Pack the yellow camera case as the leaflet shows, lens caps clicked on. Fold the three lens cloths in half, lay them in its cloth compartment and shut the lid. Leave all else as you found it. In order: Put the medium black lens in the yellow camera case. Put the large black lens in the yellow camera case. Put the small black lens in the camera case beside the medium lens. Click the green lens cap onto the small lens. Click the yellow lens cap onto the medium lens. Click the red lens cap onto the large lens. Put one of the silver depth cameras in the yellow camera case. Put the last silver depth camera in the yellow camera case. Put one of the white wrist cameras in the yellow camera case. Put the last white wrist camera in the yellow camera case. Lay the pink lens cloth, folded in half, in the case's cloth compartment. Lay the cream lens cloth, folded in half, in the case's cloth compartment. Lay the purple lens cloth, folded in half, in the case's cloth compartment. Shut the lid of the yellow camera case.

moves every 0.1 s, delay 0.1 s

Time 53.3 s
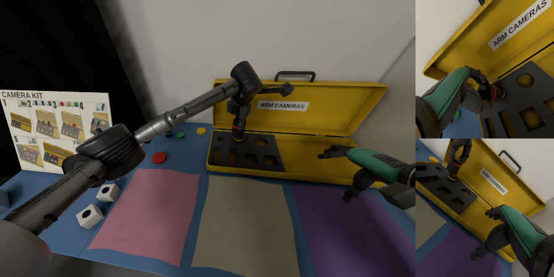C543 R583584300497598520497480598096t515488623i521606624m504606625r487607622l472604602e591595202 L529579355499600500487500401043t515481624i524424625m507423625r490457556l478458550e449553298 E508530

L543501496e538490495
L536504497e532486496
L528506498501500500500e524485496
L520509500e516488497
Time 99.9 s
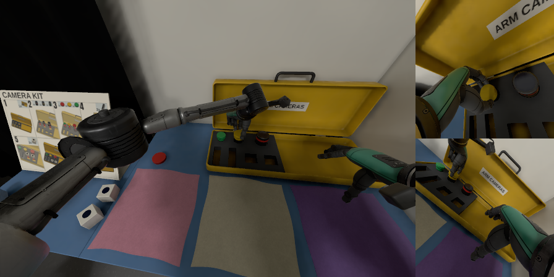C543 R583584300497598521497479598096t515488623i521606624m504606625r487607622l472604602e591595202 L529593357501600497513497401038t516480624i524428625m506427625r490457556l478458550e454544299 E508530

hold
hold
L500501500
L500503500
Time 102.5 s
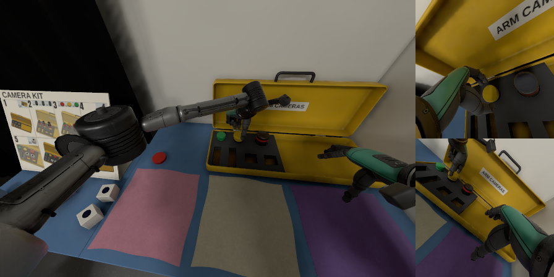C543 R583584300497598520497479598096t515488623i521606624m504606625r487607622l472604602e591595202 L528591357501600497512497401055t516488625i523418626m506418625r490460566l479461559e453542300 E508530

L478492493
L471493491
L466495490t499503500i500497500m500497500e463498499
L461498490500502500500t499507500i500493500m500493500e457498496
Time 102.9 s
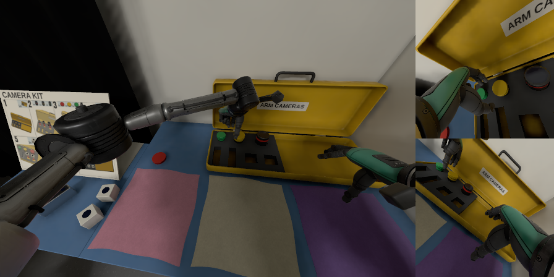C543 R583584300497598520497479598096t515488623i521606624m504606625r487607622l472604602e591595202 L520587354501600497513497401055t516488625i523418626m506418625r490460566l479461559e443542300 E508530

L457500490500503500500m500493500e453500493
L454502490500504500500e451501489
L452503490500504500500e451501485
L451503490500504501500e451501480
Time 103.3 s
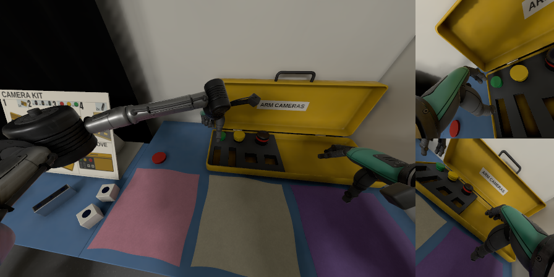C543 R583584300497598520497479598096t515488623i521606624m504606625r487607622l472604602e591595202 L502587350501600498509498400068t515495625i523411626m506411625r490460566l479461559e424541297 E508530

L451504490500504501500e454500477
L451504491500504500500e455498474
L452504491500504500500
L452504490500504500500
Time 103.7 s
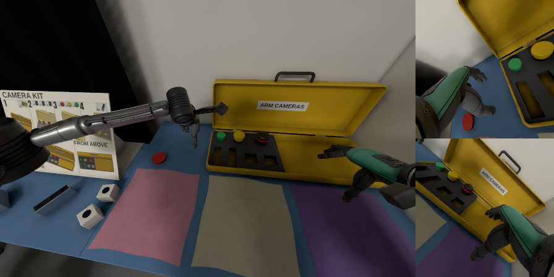C543 R583584300497598521497479598096t515488623i521606624m504606625r487607622l472604602e591595202 L482589346500600499503499400069t515495625i523411626m506411625r490460566l479461559e404541288 E508530

L452503490501504500500
L454504490501504500500
L458506491500504500500
L464509493
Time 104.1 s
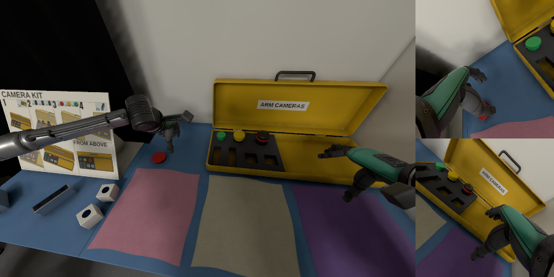C543 R583584300497598521497479598096t515488623i521606624m504606625r487607622l472604602e592595202 L462590341500600501497501400069t515495625i523411626m506411625r490460566l479461559e388540273 E508530

L470511495
L478513495
L483514496
L489514498
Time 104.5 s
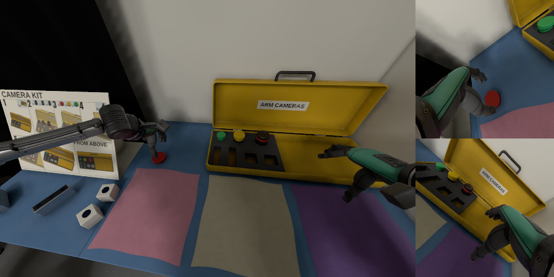C543 R583584300497598520497479598096t515488623i521606624m504606625r487607622l472604602e591595202 L449594338500600501495501400069t515495625i523411626m506411625r490460566l479461559e381539262 E508530

L493514499
L497514499
L499514499
L500509500
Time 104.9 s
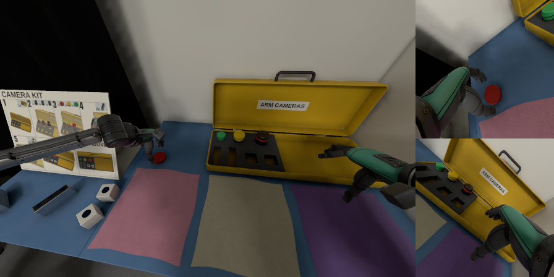C543 R583584300497598520497479598096t515488623i521606624m504606625r487607622l472604602e591595202 L446600337500600500495500400069t515495625i523411626m506411625r490460566l479461559e379540259 E508530

hold
hold
hold
L501501500
L501503500t501495500i500502500m500503500r500500499
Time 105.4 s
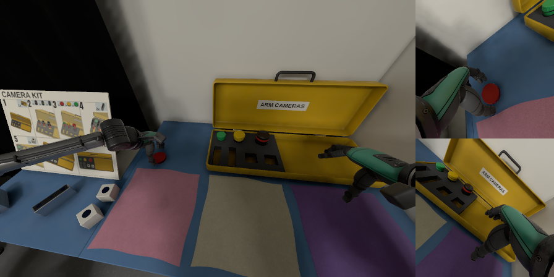C543 R583584300497598520497479598096t515488623i521606624m504606625r487607622l472604602e591595202 L446603338500600500495500400069t515495625i523411626m506411625r490460566l479461559e380540259 E508530

L501504500t500499500i500501500m500502500r500500501
L500504500t500497500i500501500m500502500r499500500
L500504499t500491500i500505500m500505500r500500498l500500499
L501504499t500499500i501500500m500501500r500500499l500500501
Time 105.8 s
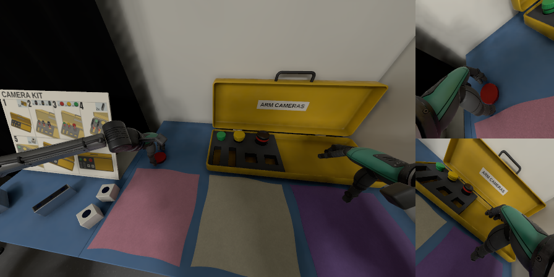C543 R583584300497598520497479598096t515488623i521606624m504606625r487607622l472604602e591595202 L446605338500600500495500400065t515493625i523412626m506413625r490460566l479461559e380541260 E508530

L501503500t501493500i500504500m500504500r500500499l500500499
L500503501t500504500i500499500m500498500r500500501l500500501e501497502
L499503500r500500501
L500502500
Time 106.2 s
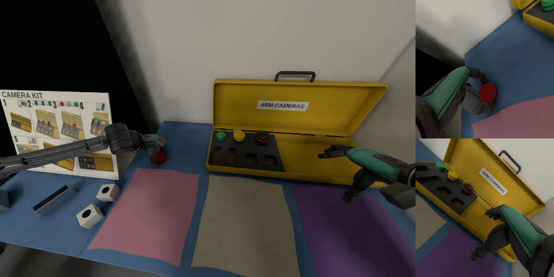C543 R583584300497598521497479598096t515488623i521606624m504606625r487607622l472604602e591596202 L446606338500600500495500400058t515489625i524415626m506415625r490460565l479461559e380541260 E508530

L500502499
hold
Lt500499500i500502500m500503500
Lt500496500i500504500m500505500
hold
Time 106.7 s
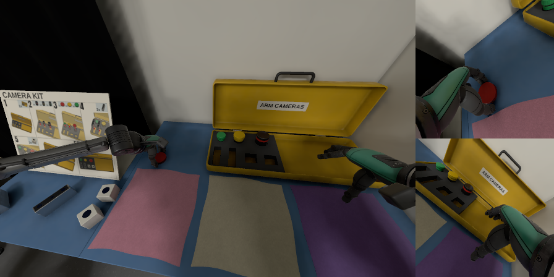C543 R583584300497598520497479598096t515488623i521606624m504606625r487607622l472604602e591595202 L446607338500600500495500400062t515491625i524415626m506415625r490460566l479461560e380541261 E508530

Li500504500m500505500
Lt500496500i500505500m500505500
Li500505500m500505500
Li500505500m500505500
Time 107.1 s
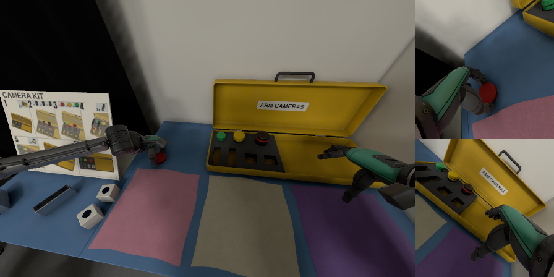C543 R583584300497598520497479598096t515488623i521606624m504606625r487607622l472604602e591595202 L446607338500600500495500400053t515488625i524420626m506420625r490460566l479461560e380541261 E508530

Lt500498500i500501500m500501500
Lt501491499i500504499m500504499r500500498l500500498
Lt501484498i499506499m500507498r500500497l501500497
Lt501482497i499508499m500508498
Lt501482497i499510499m500510498r500500497l501499497
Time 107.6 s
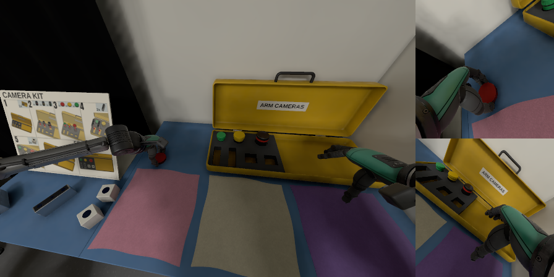C543 R583584300497598520497479598096t515488623i521606624m504606625r487607622l472604602e591595202 L446607338500600500495500400050t515486625i524422625m506421625r490460564l479461558e380541261 E508530

Lr500500497
Ll500500498
Lr500500497l500500498
hold
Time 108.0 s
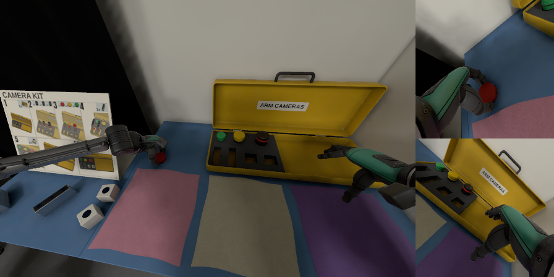C543 R583584300497598520497479598096t515488623i521606624m504606625r487607622l472604602e591595202 L446607338500600500495500400049t515486624i524422625m506422625r490460561l479460555e380541260 E508530

L500496500r500499497l500499498
L500492500
L502489501l500499498
L505487501
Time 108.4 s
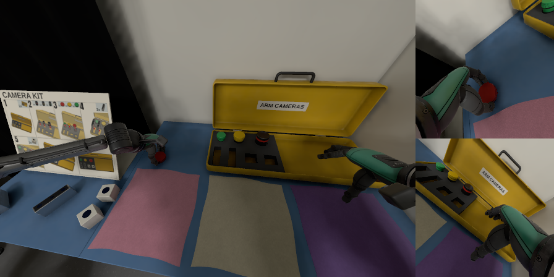C543 R583584300497598520497479598096t515488623i521606624m504606625r487607622l472604602e591595202 L446605338500600500495500400049t515486624i524423625m506422625r490459558l478459553e380541260 E508530

L509485502r500499499
L513483503
L518481504
L524481504r499499499l500499499
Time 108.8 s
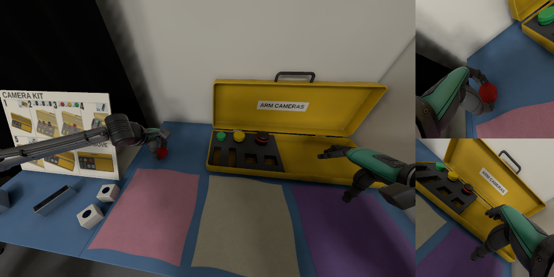C543 R583584300497598520497479598096t515488623i521606624m504606625r487607622l472604602e591595202 L452598339500600500495500400049t515486624i524423625m506422625r490458557l478459552e382540264 E508530

L530482504
L535484505
L539485505500500501500
L542486505e527499531
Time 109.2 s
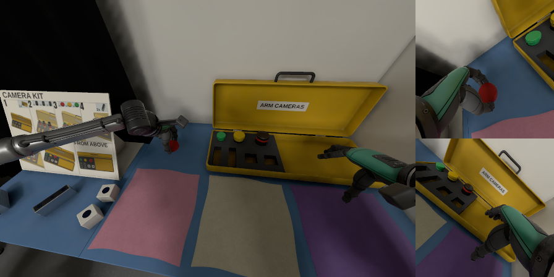C543 R583584300497598520497479598096t515488623i521606624m504606625r487607622l472604602e591595202 L464592341500600500495500400049t515486624i524423625m506422625r490458556l478458551e387541272 E508530

L544487504e530498530
L545489504e533499529
L547491505e537500528
L549494506e541501527
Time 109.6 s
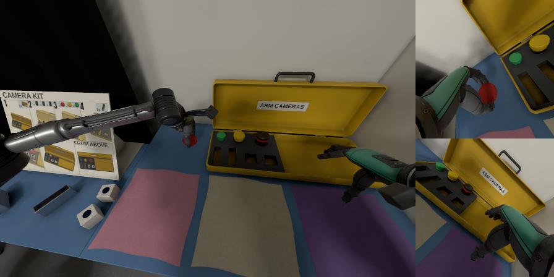C543 R583584300497598520497479598096t515488623i521606624m504606625r487607622l472604602e591595202 L482587343500600500495500400049t515486624i524423625m506422625r490458556l478458551e400541285 E508530

L551496506e544501524
L551498506e546501521
L552498506499500500500e548499518
L552499506e549499514
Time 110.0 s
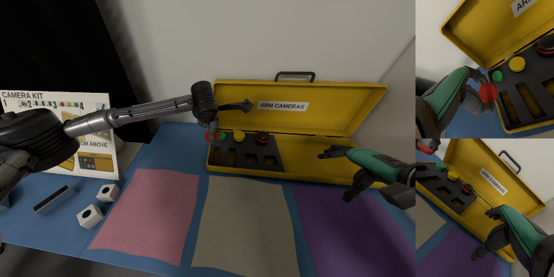C543 R583584300497598520497479598096t515488623i521606624m504606625r487607622l472604602e591595202 L503585346500600500495500400049t515486624i524423625m506422625r490458556l478458551e418541295 E508530

L552498506e550499510
L552498506e550498506
L552498506500500499500e551498503
L551498506e552497499
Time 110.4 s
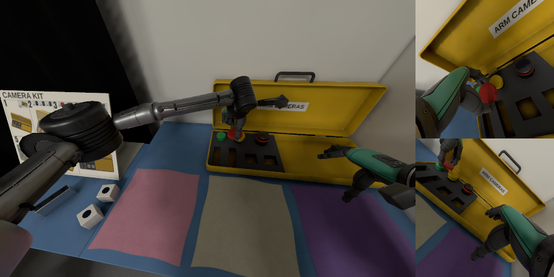C543 R583584300497598520497479598096t515488623i521606624m504606625r487607622l472604602e591595202 L525585349500600498495498400049t515486624i524423625m506422625r490458556l478458551e440540300 E508530

L547499506500500499500
L543499506
L534501505500500500500e539493492
L526503505e530490492
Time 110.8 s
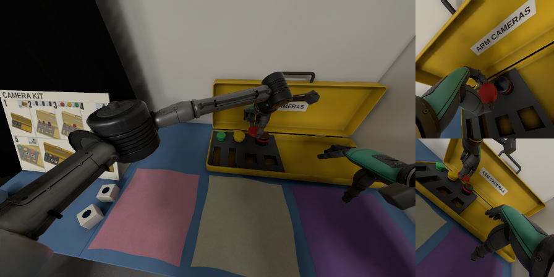C543 R583584300497598520497479598096t515488623i521606624m504606625r487607622l472604602e591595202 L546585352500600496495496400049t515486624i524423625m506422625r490458556l478458551e466538297 E508530

L517504506e521494493
L512505505
L507506503
L504506502
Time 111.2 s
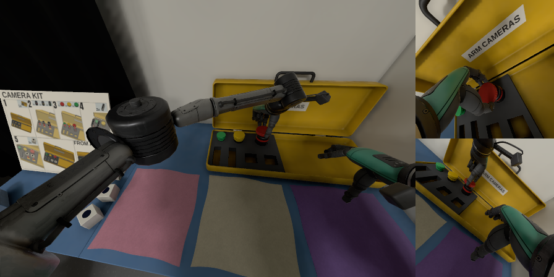C543 R583584300497598520497479598096t515488623i521606624m504606625r487607622l472604602e591595202 L552587354500600497495497400049t515486624i524423625m506422625r490458556l478458551e473537295 E508530

L502504501
hold
Lt500482497r500499500
hold
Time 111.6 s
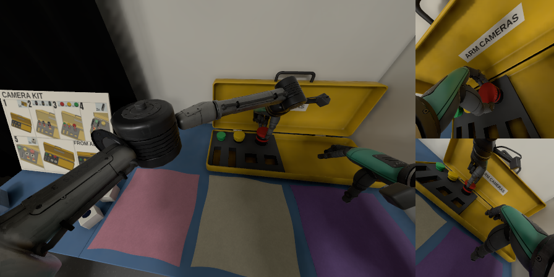C543 R583584300497598520497479598096t515488623i521606624m504606625r487607622l472604602e591595202 L553588354500600497495497400049t515486624i524423625m506422625r490458556l478458551e474537294 E508530

L500500500
L500503500
L500505501
L500506501
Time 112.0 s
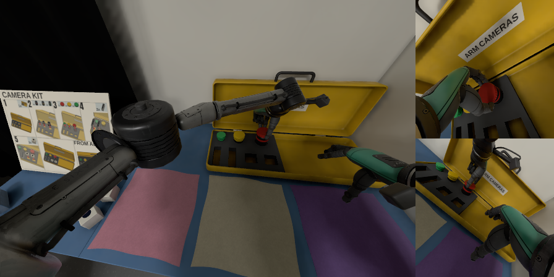C543 R583584300497598520497479598096t515488623i521606624m504606625r487607622l472604602e591595202 L553589354500600497495497400049t515486624i524423625m506422625r490457556l478458551e474538294 E508530

L500505500
L500505500
L500504500
L500504499
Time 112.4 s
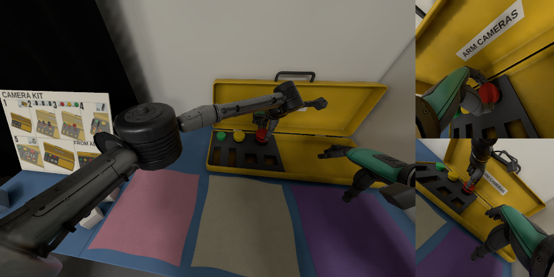C543 R583584300497598521497479598096t515488623i521606624m504606625r487607622l472604602e591595202 L553592355500600497495497400049t515486624i524423625m506422625r490457556l478458551e475539294 E508530

hold
hold
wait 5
L500502500t503472494i498514497m500514496l501501501
L500503500t504463490i498519496m500518495
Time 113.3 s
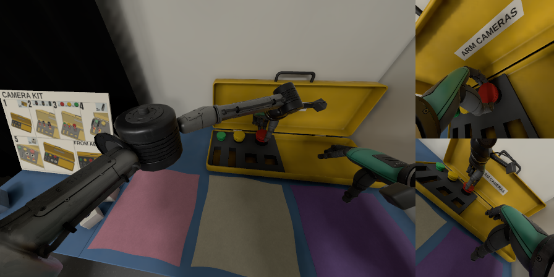C543 R583584300497598520497479598096t515488623i521606624m504606625r487607622l472604602e591595202 L553592354500600497495497400049t514486624i524423625m506422625r490457556l478458551e475539294 E508530

L500504500t504462490m500519495
L500505500t503461489i498519496
L500505500
L500506499
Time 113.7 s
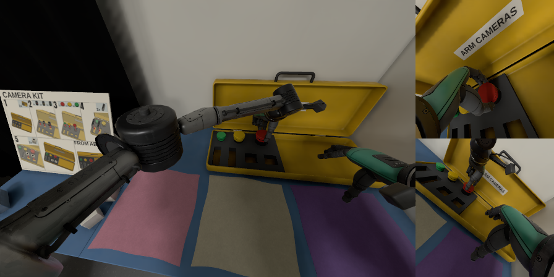C543 R583584300497598521497479598096t515488623i521606624m504606625r487607622l472604602e591595202 L553593355500600497495497400047t515486624i524424625m507422625r490457556l478459551e475540294 E508530

L500508500
L500508500
hold
hold
hold
